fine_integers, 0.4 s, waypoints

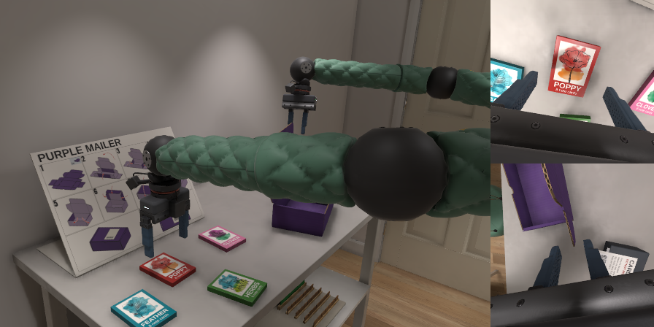R 966 -137 1059, -9 25 -96, 97 23 -3, 34. L 991 480 899, 0 -1 -100, -3 -100 1, 98. Base. Camera 430 1050 1347, 50 -81 -31, -84 -54 4
96646,-13702,105913,-18113,-22692,-2084,3419,99150,48027,89905,31340,-417,42,9795,0,0,0

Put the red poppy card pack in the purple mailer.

96720,-13843,105827,-18119,-22689,-2111,3419,99130,48108,83383,31381,-636,57,9795,1,-1,-6
